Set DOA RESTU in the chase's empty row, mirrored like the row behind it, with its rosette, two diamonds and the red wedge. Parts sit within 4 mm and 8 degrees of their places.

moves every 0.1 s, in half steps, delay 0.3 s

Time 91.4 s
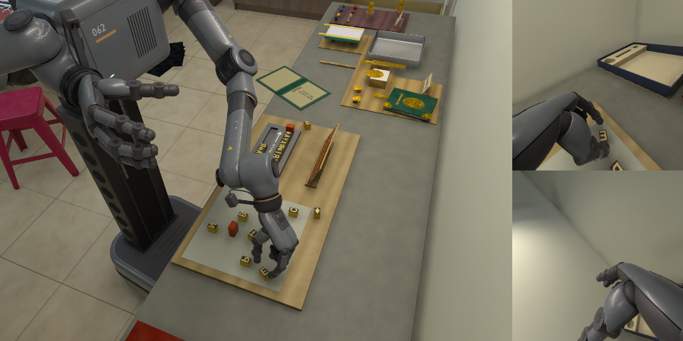C547 R465580356599512489490496401096t517487622i529606623m506607625r482607621e336584368 L499699363468592476423490563018t516477623i526430625m506456574r487460567e481642479

L500514500
hold
L500502502
Lt501498500i500503500
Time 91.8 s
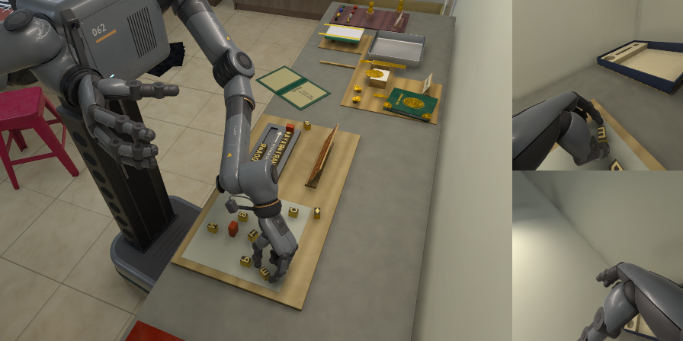C547 R465580356599512489490496401096t517487622i529606623m506607625r482607621e336584368 L499703363468592476423490563018t516477623i526430625m506456574r487460567e480642478

L500500500t500496500i499505500
Li499505500
Lt500496500i500506500
Lt500496500i499506500
Li499506500
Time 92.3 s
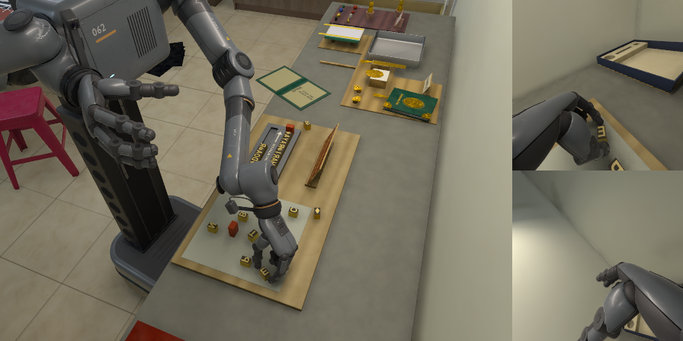C547 R465580356599512489490496401096t517487622i529606623m506607625r482607621e336584368 L499703363468592476423490563013t517474623i525434625m506456574r487460567e480642478

Lt501498500i500503499
Lt501496499i500504498m500500497r500500497
Lt501493499i500506498
L502494504m500500497r500500497e510494503
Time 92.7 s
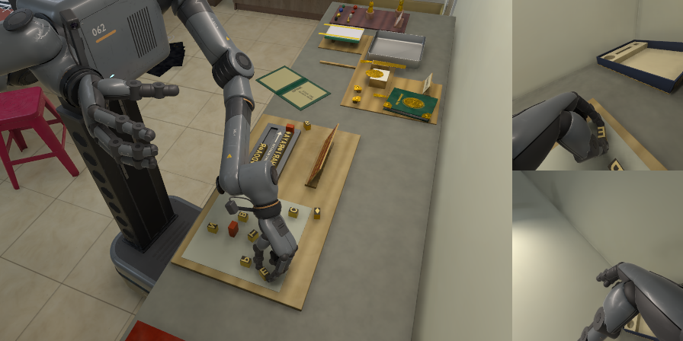C547 R465580356599512489490496401096t517487622i529606623m506607625r482607621e336584368 L499703363468592476423490563010t516473624i525438626m506456574r487460567e480642478

L505484508i499507499m500500497r500500497e515494510
L510470521500498500500e523502528
L512458539500496500500
L517450561500492500500m500500498r500499499
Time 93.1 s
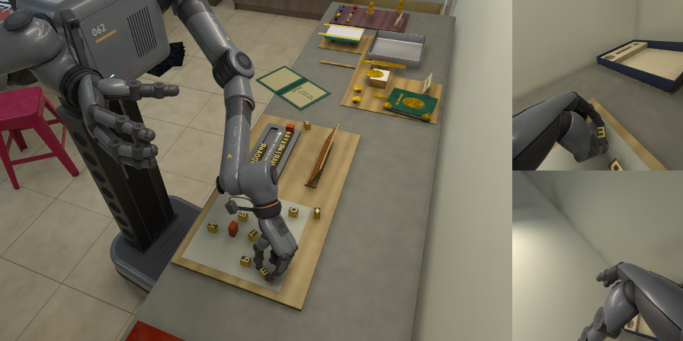C547 R465580356599512489490496401096t517487622i529606623m506607625r482607621e336584368 L500702363468592476423490563009t516472624i525437625m506456571r487460563e481641479

L517446579500490500500
L514448591500490500500
L510456593500488500500e524512590
L506470594502488502500
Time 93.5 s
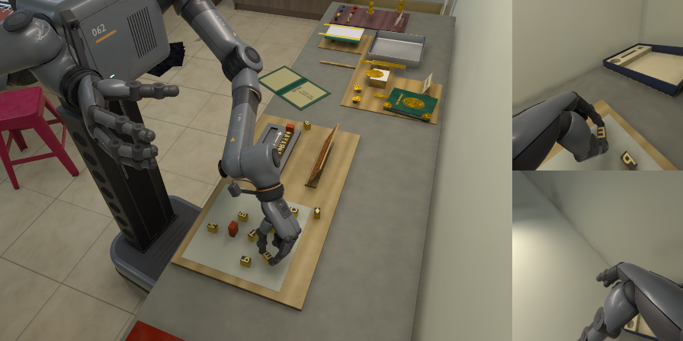C547 R465580356599512489490496401096t517487622i529606623m506607625r482607621e336584368 L503692376470592474420490559009t516473624i525438626m506456568r487459561e488645494

L502484590502488502500
L498494589500488500500
L495500587500488500500
L495500587500488500500
